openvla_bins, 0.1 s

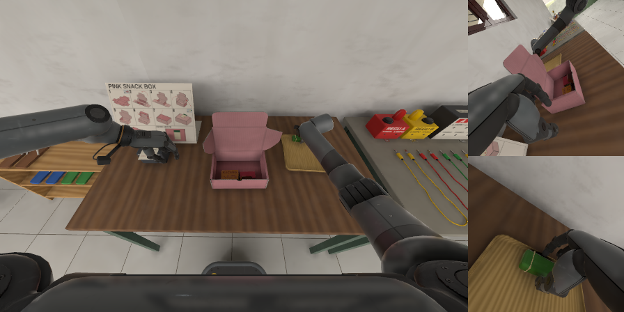R 369 -95 867, 1 61 79, 26 -76 59, 22, tips 17 27 124, 27 86 125, 6 44 75, -13 40 67. L -233 5 572, 20 55 81, -92 39 -4, 19, tips 17 -22 124, 26 -71 125, 6 -44 75, -13 -40 67. Base. Head 0 52. Camera 1426, 0 -62 -78

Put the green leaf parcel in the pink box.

128 128 128 128 128 128 47 128 129 128 128 128 128 128 128 128 128 128 128 128 128 128 128 128 128 50 128 128 128 128 128 128 128 128 128 128 128 128 128 128 128 128 128
